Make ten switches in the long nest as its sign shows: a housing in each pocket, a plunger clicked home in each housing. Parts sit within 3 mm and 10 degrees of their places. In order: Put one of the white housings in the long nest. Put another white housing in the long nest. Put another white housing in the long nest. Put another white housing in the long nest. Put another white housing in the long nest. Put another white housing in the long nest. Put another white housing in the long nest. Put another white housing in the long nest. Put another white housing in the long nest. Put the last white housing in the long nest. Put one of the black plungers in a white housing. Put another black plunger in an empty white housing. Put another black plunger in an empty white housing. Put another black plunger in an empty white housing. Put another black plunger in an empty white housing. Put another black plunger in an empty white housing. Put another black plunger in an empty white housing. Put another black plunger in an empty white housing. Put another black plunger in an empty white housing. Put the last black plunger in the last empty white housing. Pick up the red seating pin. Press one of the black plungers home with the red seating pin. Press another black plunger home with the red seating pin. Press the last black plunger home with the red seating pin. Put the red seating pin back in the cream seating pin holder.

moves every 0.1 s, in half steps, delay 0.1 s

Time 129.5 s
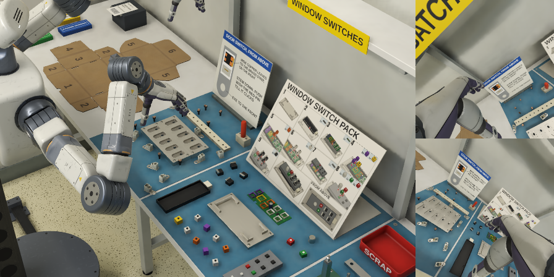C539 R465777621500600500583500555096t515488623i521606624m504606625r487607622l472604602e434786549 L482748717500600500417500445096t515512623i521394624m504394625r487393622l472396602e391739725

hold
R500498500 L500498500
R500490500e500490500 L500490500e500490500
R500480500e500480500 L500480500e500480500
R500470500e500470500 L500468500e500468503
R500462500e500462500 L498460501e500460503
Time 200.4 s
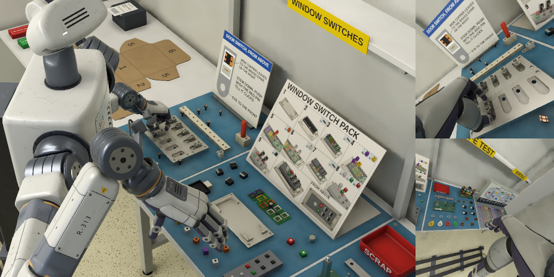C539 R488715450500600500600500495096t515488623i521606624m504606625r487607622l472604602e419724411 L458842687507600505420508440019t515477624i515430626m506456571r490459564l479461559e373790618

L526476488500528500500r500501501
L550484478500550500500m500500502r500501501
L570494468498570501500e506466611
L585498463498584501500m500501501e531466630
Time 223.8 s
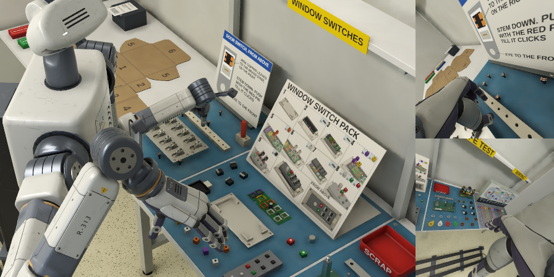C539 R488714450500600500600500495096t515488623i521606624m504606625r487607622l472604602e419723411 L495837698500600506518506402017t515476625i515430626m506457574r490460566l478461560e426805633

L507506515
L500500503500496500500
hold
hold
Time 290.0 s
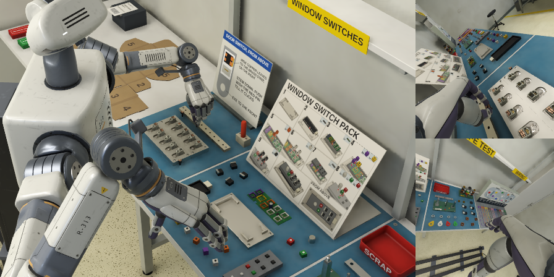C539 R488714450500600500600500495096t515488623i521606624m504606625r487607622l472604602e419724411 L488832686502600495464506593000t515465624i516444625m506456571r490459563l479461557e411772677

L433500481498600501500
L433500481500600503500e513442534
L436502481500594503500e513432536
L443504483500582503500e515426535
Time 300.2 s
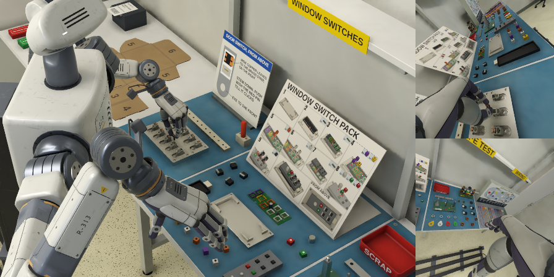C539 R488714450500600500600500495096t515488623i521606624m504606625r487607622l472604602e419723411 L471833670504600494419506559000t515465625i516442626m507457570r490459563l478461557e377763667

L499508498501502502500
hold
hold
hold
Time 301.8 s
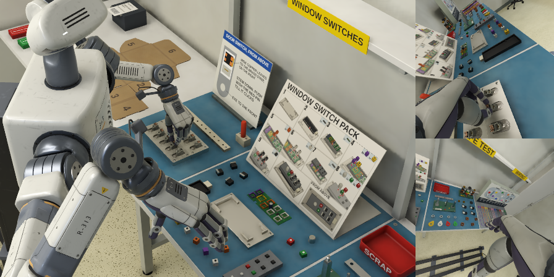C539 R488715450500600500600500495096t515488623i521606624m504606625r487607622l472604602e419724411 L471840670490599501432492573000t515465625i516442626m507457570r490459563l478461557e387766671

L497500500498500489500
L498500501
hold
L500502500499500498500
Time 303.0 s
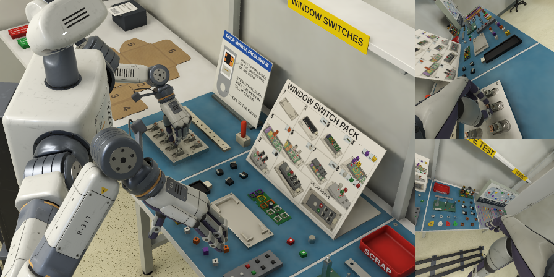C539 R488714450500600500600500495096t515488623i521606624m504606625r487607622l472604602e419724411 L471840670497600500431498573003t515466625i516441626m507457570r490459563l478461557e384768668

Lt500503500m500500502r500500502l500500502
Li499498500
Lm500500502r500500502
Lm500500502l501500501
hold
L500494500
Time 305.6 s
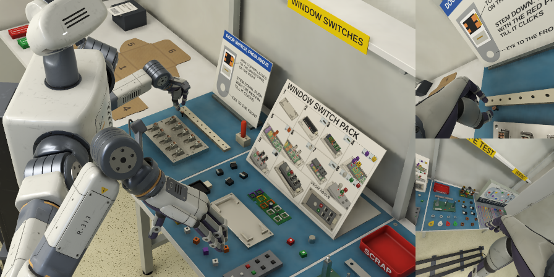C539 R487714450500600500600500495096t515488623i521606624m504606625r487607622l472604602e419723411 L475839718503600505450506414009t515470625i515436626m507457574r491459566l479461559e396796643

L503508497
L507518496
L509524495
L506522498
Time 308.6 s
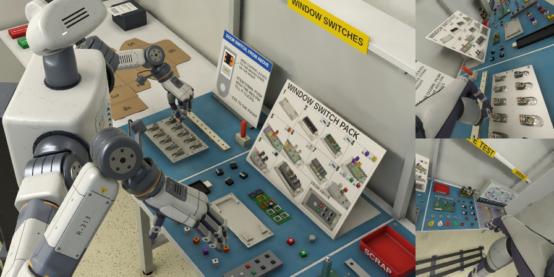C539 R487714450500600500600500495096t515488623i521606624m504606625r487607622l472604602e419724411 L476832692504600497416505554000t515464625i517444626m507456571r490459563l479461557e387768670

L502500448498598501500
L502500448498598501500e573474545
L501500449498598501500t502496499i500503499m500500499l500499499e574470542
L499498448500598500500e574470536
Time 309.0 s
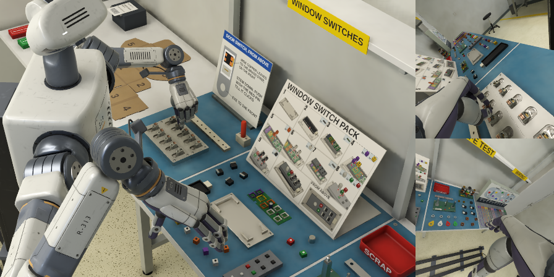C539 R487714450500600500600500495096t515488623i521606624m504606625r487607622l472604602e419724411 L476832682501600495467505594000t515464625i517444626m507456571r490459563l479461557e400765678

L499500448500596500500
L501500446498596501500
L501500449500596503500
L500500452500590500500
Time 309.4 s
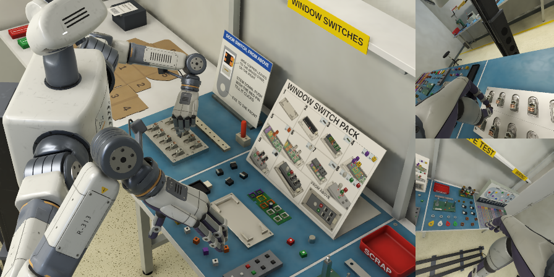C539 R488714450500600500600500495096t515488623i521606624m504606625r487607622l472604602e419723411 L476832671497600496533505594000t516464625i516444626m507456570r490459563l478460556e414760684

L500504457500578500500
L500510466498558501500t499497499e543502500
L501516480498534501500e533500501
L499516493500514500500e517498501
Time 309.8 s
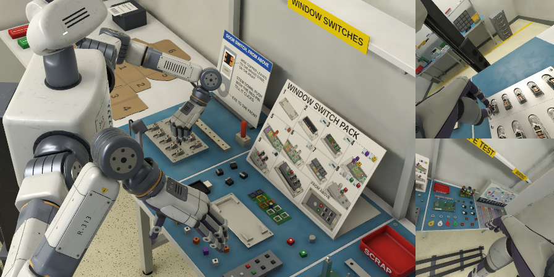C539 R488715450500600500600500495096t515488623i521606624m504606625r487607622l472604602e419723411 L476833663495600498578505563000t516464625i516444626m507456570r490459563l478460556e426759685

L499510498500504500500
hold
hold
hold
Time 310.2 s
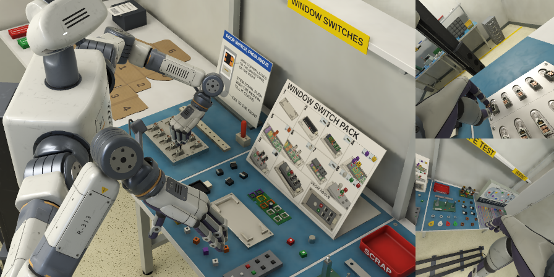C539 R488714450500600500600500495096t515488623i521606624m504606625r487607622l472604602e419723411 L476835662495600498582505557000t515464625i516444626m507456570r490459563l478460556e428759686

L500506503487500498500
L501514507476500497500
L499520508470500497500
L500520503473500500500
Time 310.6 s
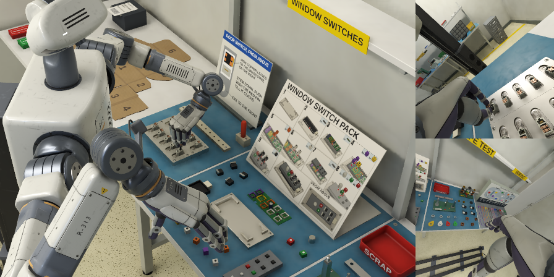C539 R488715450500600500600500495096t515488623i521606624m504606625r487607622l472604602e419724411 L476837662496599488582510557000t515464625i516444626m507456570r490459563l478460556e427760685

L500516500
L500510500
L500504503506500500500
L498502501511500498500
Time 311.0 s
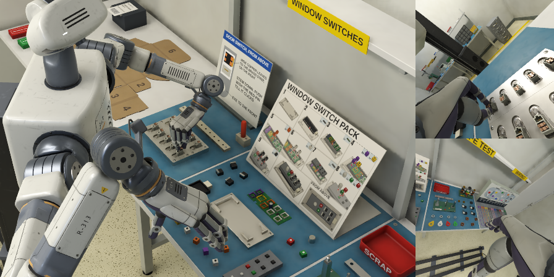C539 R488714450500600500600500495096t515488623i521606624m504606625r487607622l472604602e419724411 L476839662496598479582515556000t515464625i516444626m507456570r490459563l478460556e428763684

L499502498520500496500
L499502496525500492500
L502500496522500494500
L500500497516500497500
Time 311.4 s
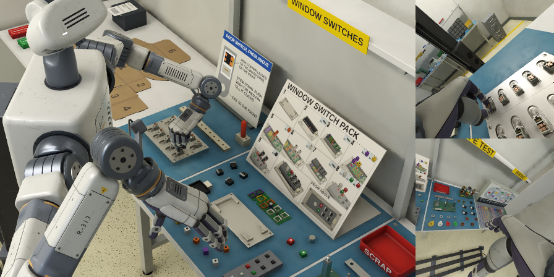C539 R488714450500600500600500495096t515488623i521606624m504606625r487607622l472604602e419724411 L476840662499600492582505557000t515464625i516444626m507456570r490459563l478460556e427761685

hold
hold
hold
Lt500498499i500502499
Lt500499500i500501500
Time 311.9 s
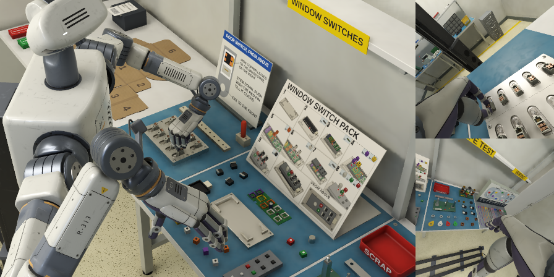C539 R488714450500600500600500495096t515488623i521606624m504606625r487607622l472604602e419723411 L476840662500600497582502557000t515464625i516444626m507456570r490459563l478460556e426760685

Lt500502500i500498500
Lt500504500i500496500
Lt500511499i499488499m500500501r500500501l500500501
Lt500512500i499486500m500500502r500500502
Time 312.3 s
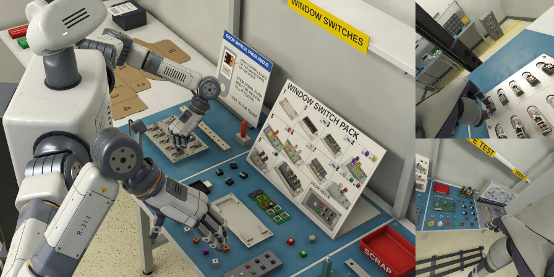C539 R488715450500600500600500495096t515488623i521606624m504606625r487607622l472604602e419723411 L476840662500600497582502557003t515467625i516441626m507456570r490459563l478460556e426760685

Lt500509500l500500502
Lt500504500i500495500m500500502r500500502
Li500499500m500500502
hold
Lr500500501l501501501
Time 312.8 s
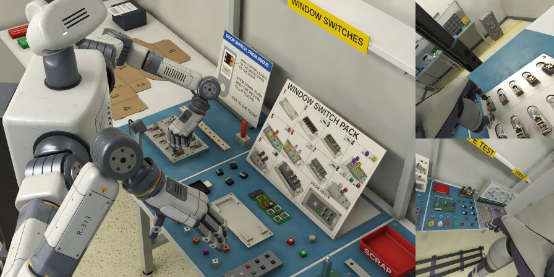C539 R488714450500600500600500495096t515488623i521606624m504606625r487607622l472604602e419723411 L476840662500600497582502557020t515477624i515429626m507457573r490459565l478460559e426760685

hold
L503490500500498500500
L506474500500494500500
L518448506500480500500
L537426513500460500500
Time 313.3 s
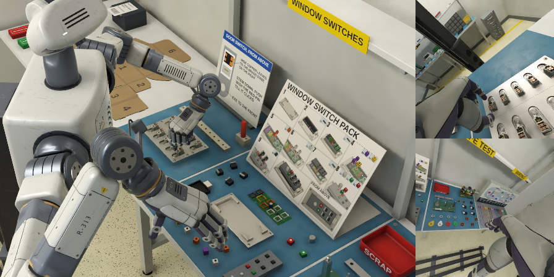C539 R488714450500600500600500495096t515488623i521606624m504606625r487607622l472604602e419724411 L477837662500600497580502559020t515477624i515429626m507457574r490459566l479461560e426759686

L560426520498438501500
L575448525500422503500
L586474529500410503500
L589492529498406501500
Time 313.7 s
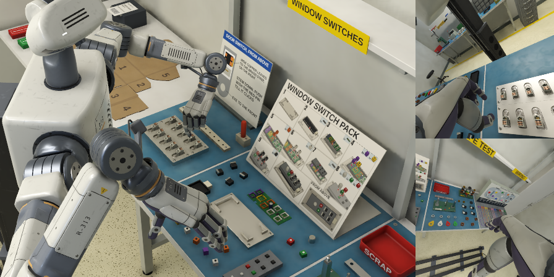C539 R487715450500600500600500495096t515488623i521606624m504606625r487607622l472604602e419724411 L489824667500600497547502588020t515477624i515429626m507457574r490459566l479461560e427755688

L589500529497406500500
L589500529498408501500
L589502529498406501500e503518492
L589502529499406498500
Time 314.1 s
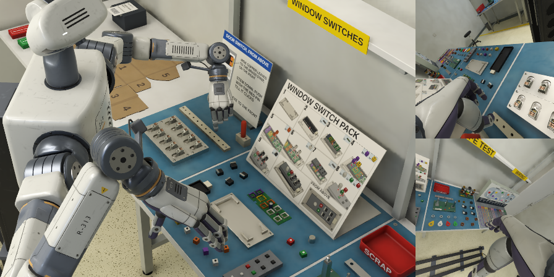C539 R487714450500600500600500495096t515488623i521606624m504606625r487607622l472604602e419724411 L507824673501600496485504599020t515477624i515429626m507457574r490459566l479461560e429760685

L586502529499408498500
L582500527499414498500
L569500522499428498500
L547502515500448497500
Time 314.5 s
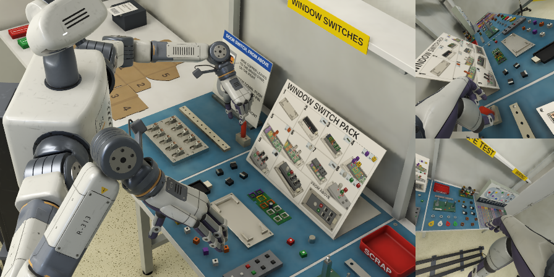C539 R487714450500600500600500495096t515488623i521606624m504606625r487607622l472604602e419723411 L523824679503600495431506572020t515477624i515429626m507457574r490459566l479461560e429763684

L526502509502470499500
hold
L503500500
hold
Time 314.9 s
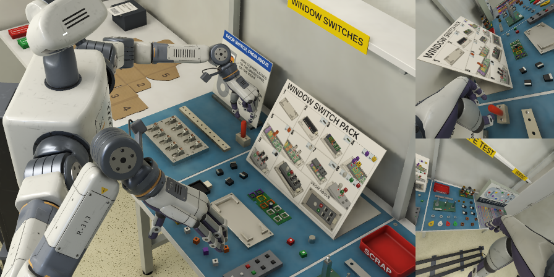C539 R488714450500600500600500495096t515488623i521606624m504606625r487607622l472604602e419723411 L528824680504600496418506558020t515477624i515429626m507457574r490459566l479461560e430764683

hold
L502512499
L502524499
L502532499
L500532500
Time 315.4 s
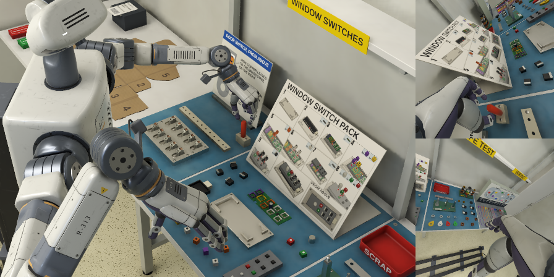C539 R487714450500600500600500495096t515488623i521606624m504606625r487607622l472604602e419723411 L528825680504600496419506558020t515477624i515429626m507457574r490459566l479461560e430765683

L500526500
L500520500
L500514500
L500510500
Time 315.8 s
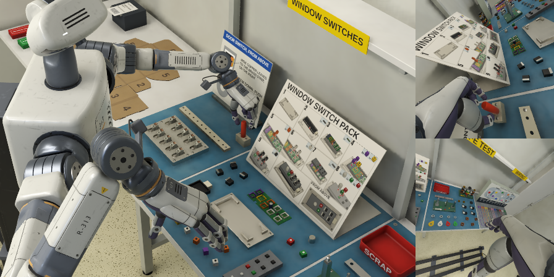C539 R488714450500600500600500495096t515488623i521606624m504606625r487607622l472604602e419723411 L528831680504600496419506558020t515477624i515429626m507457574r490459566l479461560e431768681

hold
hold
hold
Lt500496500i500506500
hold
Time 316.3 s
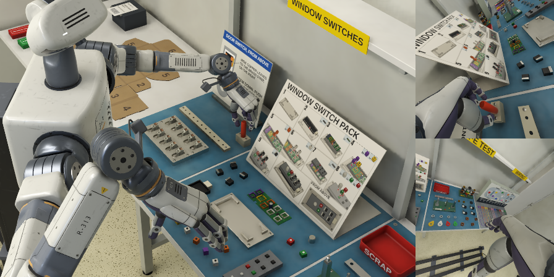C539 R488714450500600500600500495096t515488623i521606624m504606625r487607622l472604602e419723411 L528832680504600496419506558020t515477624i515429626m507457574r490459566l479461560e431769680

Lt500496500i500506499
Lt500496500i500507499
hold
Lt500496500i500504500
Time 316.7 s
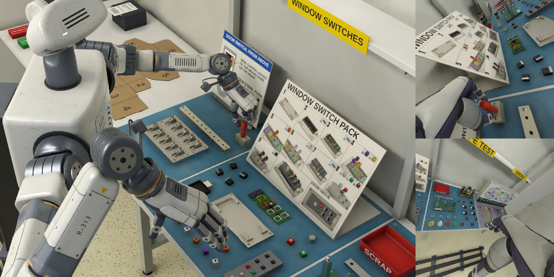C539 R488714450500600500600500495096t515488623i521606624m504606625r487607622l472604602e419723411 L528832680504600496419506558012t515473624i515436625m507457574r490459566l479461559e431769680

Lt500496500i501503500
Li501504500
Lt500496499i500504499
Lt501486496i502514495m500500498r500500498l500500498
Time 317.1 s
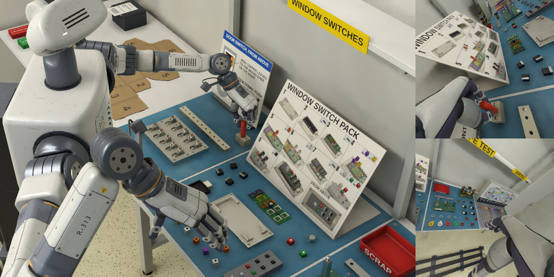C539 R488714450500600500600500495096t515488623i521606624m504606625r487607622l472604602e419723411 L528832680504600496419506558007t515470624i516439625m507457574r490459566l479461560e431769680

Lt503476491i504523490m500500497r500500497l501500497
Lt503473489i505525488m500500497
Lt503473489i505526488m500500497r500500497l501499497
L500496500m500500497r500500497
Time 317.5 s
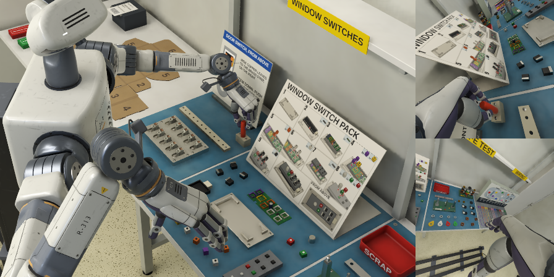C539 R488714450500600500600500495096t515488623i521606624m504606625r487607622l472604602e419723411 L528832680504600496419506558004t515468624i516441625m507456571r490460563l479461557e431769680

L500490500m500500497l500500498
L500480500m500500497r500500497l500500498
L500474500
L499466498m500500497r500499497l500499498e493474514
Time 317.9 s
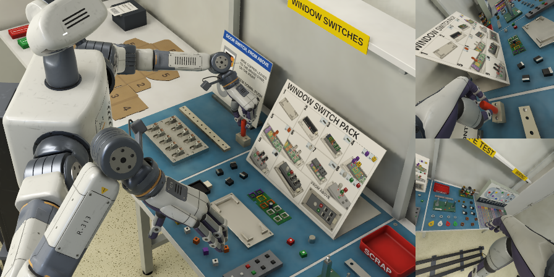C539 R488714450500600500600500495096t515488623i521606624m504606625r487607622l472604602e419723411 L528831680504600496419506558004t515468624i516441625m507456568r490460560l479460554e431768681

L493462498
L472466495m500500497r500499498l500499498
L443480489500502500500
L408490479500504500500e408506495
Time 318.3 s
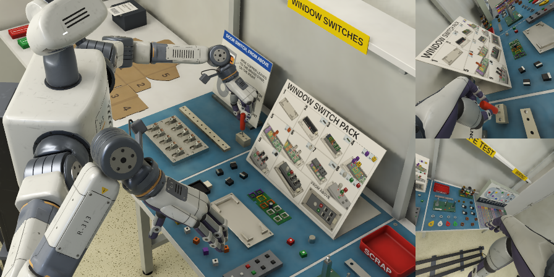C539 R488714450500600500600500495096t515488623i521606624m504606625r487607622l472604602e419724411 L527824680504600496419506558004t515468624i516441625m507456565r490459558l478459552e428763684

L383496475498506501500m500499499r500499499l500499499e385522478
L370500475498506501500e377520469
L375500479e383504466
L405502482500504500500
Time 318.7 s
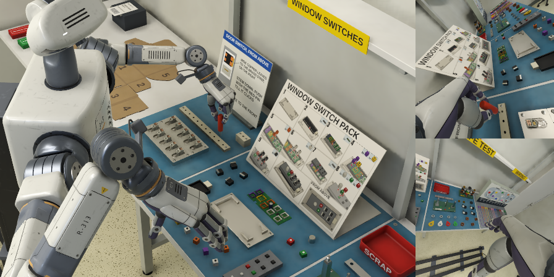C539 R487714450500600500600500495096t515488623i521606624m504606625r487607622l472604602e419723411 L506822675504600496421506561005t515468624i516441625m507455563r490458556l478458551e407764681

L440500489
L472502495
L490502498
hold
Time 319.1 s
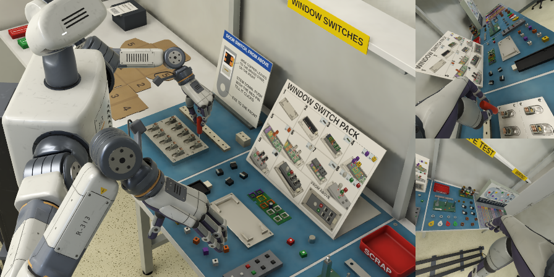C539 R487714450500600500600500495096t515488623i521606624m504606625r487607622l472604602e419724411 L491822672505600496422506562005t515468624i516441625m507455563r490458556l478458551e394764676

L502500499
hold
L500506500
L499514498
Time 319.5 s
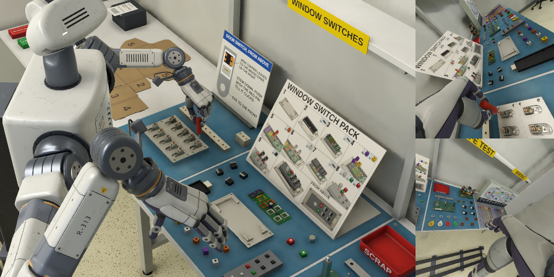C539 R487714450500600500600500495096t515488623i521606624m504606625r487607622l472604602e419724411 L491823672504600496422506562005t515468624i516441625m507455563r490458556l478458551e394765676

L497522497
L499520498
L500518500
L500516500t504474490r499499499
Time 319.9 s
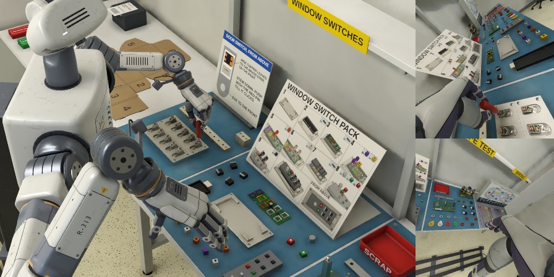C539 R488715450500600500600500495096t515488623i521606624m504606625r487607622l472604602e419724411 L491826672504600496422506562005t515467624i516441625m507455563r490458556l478458551e394766675

L498522501
L498522501
L500516500
L497516500
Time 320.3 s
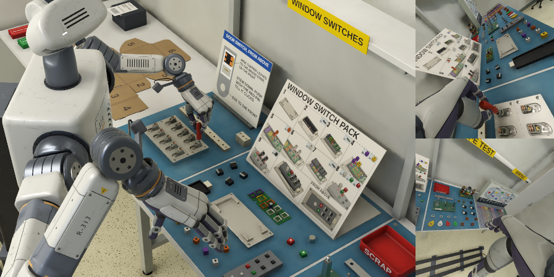C539 R487715449500600500600500495096t515488623i521606624m504606625r487607622l472604602e419724411 L491828672505600496422506562004t515467624i516441625m507455563r489457556l478458551e394767675

hold
hold
hold
L501506502
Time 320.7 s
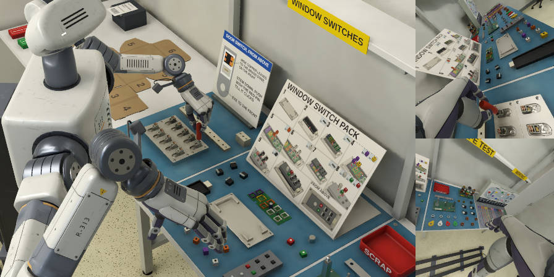C539 R487715449500600500600500495096t515488623i521606624m504606625r487607622l472604602e419724411 L491828671505600496422506562004t515467624i516441625m507455563r489457556l478458551e394767674

L500494500
L503484500
L503474500
L500474503
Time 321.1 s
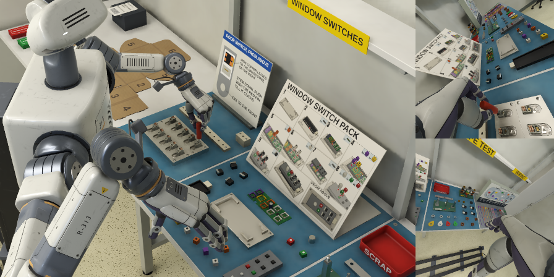C539 R488715450500600500600500495096t515488623i521606624m504606625r487607622l472604602e419724411 L492826672504600496422506562005t515468624i516441625m507455563r489457556l478458551e394766675

L494482508
L488492529
L484496551
L484502551
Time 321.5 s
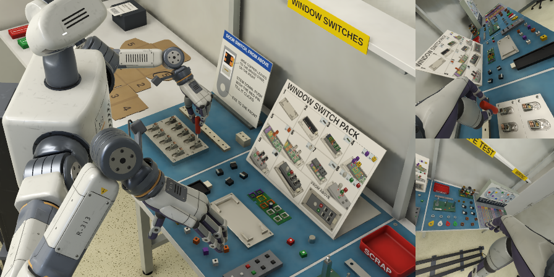C539 R487715449500600500600500495096t515488623i521606624m504606625r487607622l472604602e419723411 L490823674504600496422506562005t515468624i516441625m507455563r489457556l478458551e393765675

L487506537
L493510517
L498510507e504496505
L500508500
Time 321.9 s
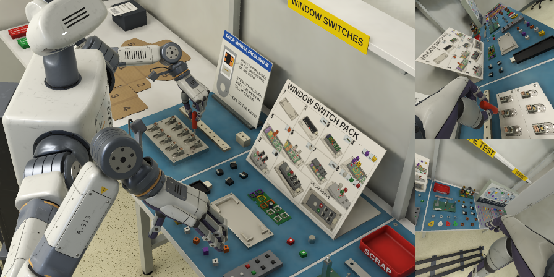C539 R487714450500600500600500495096t515488623i521606624m504606625r487607622l472604602e419724411 L488825682504600496422506562005t515468624i516441625m507455563r489457556l478458551e393765675

hold
L499502498
L496502498
hold
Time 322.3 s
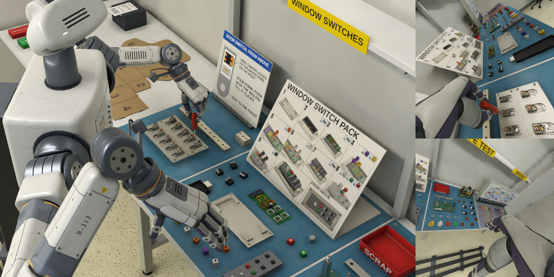C539 R488714450500600500600500495096t515488623i521606624m504606625r487607622l472604602e419723411 L488825682504600496422506562005t515468624i516441625m507455563r489457556l478458551e393765675

hold
L499498498
hold
L499500498
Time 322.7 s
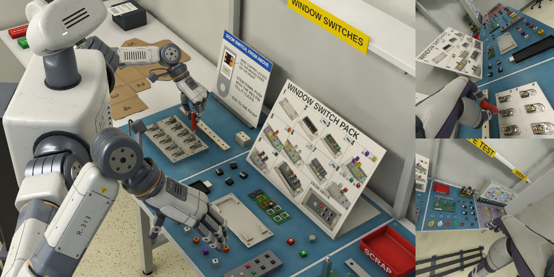C539 R488714450500600500600500495096t515488623i521606624m504606625r487607622l472604602e419723411 L487825681504600496422506562005t515468624i516441625m507455563r489457556l478458551e393765675

L499500498
hold
hold
L500496500
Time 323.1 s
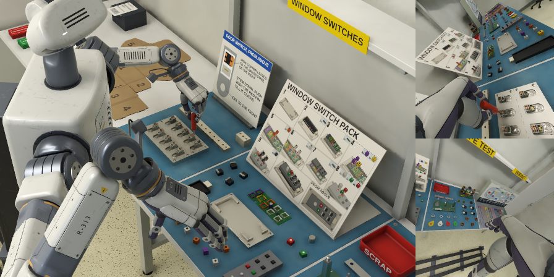C539 R488714450500600500600500495096t515488623i521606624m504606625r487607622l472604602e419723411 L487825681504600496422506562005t515468624i516441625m507455563r489457556l478458551e392765675

L500490500
L496486498
L495486497
hold
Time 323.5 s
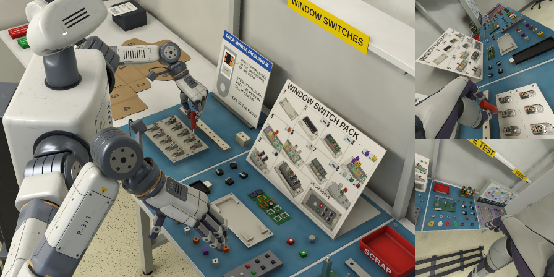C539 R488714450500600500600500495096t515488623i521606624m504606625r487607622l472604602e419724411 L486823681504600496422506562005t515468624i516441625m507455563r489457556l478458551e392764675

L499496498t505474490
hold
hold
hold
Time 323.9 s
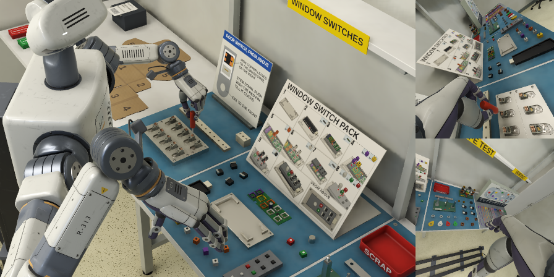C539 R488714450500600500600500495096t515488623i521606624m504606625r487607622l472604602e419724411 L486823681504600496422506562005t516468624i516441625m507455563r489457556l478458551e391764675

L499508498
L497518497
L497520497
L499516498
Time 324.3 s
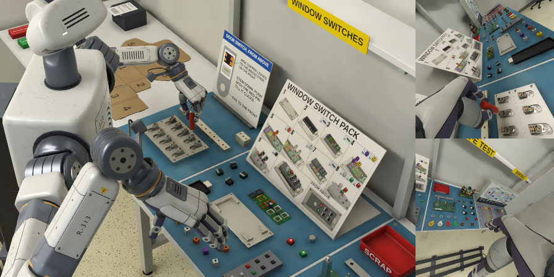C539 R487714450500600500600500495096t515488623i521606624m504606625r487607622l472604602e419724411 L486825680504600496422506562005t517468624i516441625m507455563r489457556l478458551e391765674

L498512501
L498512501
hold
hold
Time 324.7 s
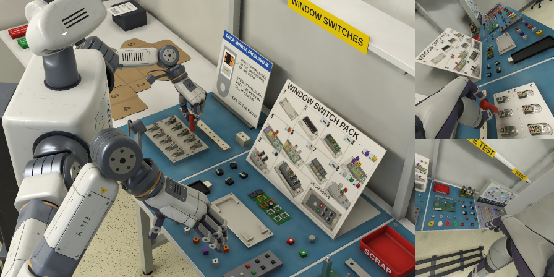C539 R487715449500600500600500495096t515488623i521606624m504606625r487607622l472604602e419723411 L486826680505600496422506562005t517468624i516441625m507455563r489457556l478458551e391765674

hold
Lt502474490
hold
L500508500
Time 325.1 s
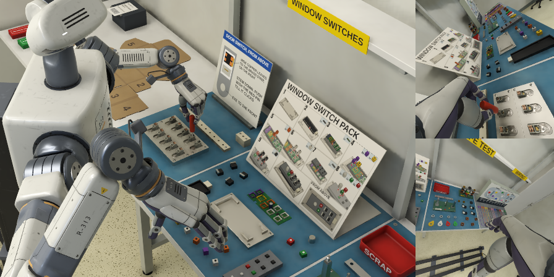C539 R487715450500600500600500495096t515488623i521606624m504606625r487607622l472604602e419724411 L486827680505600496422506562005t517468624i516441625m507455563r489457556l478458551e391766674

L500510500
L498514501
L498514501
L501512502
